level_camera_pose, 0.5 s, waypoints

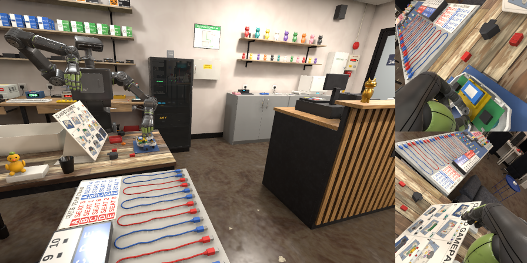R -710 137 1132, 0 100 0, 41 0 -91, 96, tips 15 -12 123, 21 106 124, 4 106 125, -13 107 122, -28 104 102. L -327 439 1151, 1 100 2, -5 -2 100, 0, tips 13 -38 123, 16 -59 124, 6 -44 69, -9 -40 61, -21 -40 55. Base. Camera 1244, 1 32 95, 100 -4 0
R323534533500600500541500409096t500500500i500500500m500500500r500500500l500500500 L418610538501600502495498600000t500500500i500500500m500500500r500500500l500500500 B500500500

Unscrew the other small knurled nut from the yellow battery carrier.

L418609538500600500431500572000t500499500i500499500m500500499r500500499
